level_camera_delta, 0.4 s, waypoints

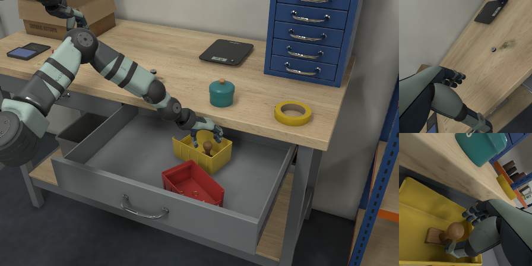R 12 768 1053, 12 99 8, 91 -14 38, 57, tips 13 5 105, 17 74 106, 3 74 105, -11 74 102. L -395 493 1243, 0 100 0, -41 0 -91, 81, tips 13 10 103, 18 -89 104, 3 -89 105, -11 -90 102. Camera 852, -1 57 82, 100 1 0

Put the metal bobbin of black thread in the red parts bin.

R484418498498489502521t500489500i500510500m500510500r500511500 L500500500501500499500
